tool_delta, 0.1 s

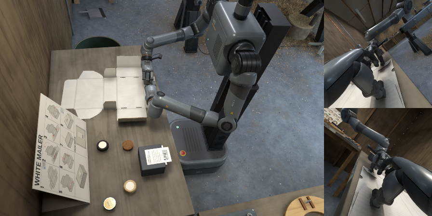R 30 1071 1010, 2 81 -58, 4 -58 -81, 26, tips 18 17 109, 26 74 109, 6 44 75, -13 41 67. L 45 1072 937, -10 81 57, 15 58 -80, 25, tips 18 -18 109, 26 -74 109, 6 -44 75, -13 -40 66. Base. Camera 1105, 8 79 61, 99 -10 0

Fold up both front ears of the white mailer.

R501498503502500500500t499500500i500500500m500500500r500500500 L501501502498500500501t500500500i500500500m500501499r500500500 B500500500
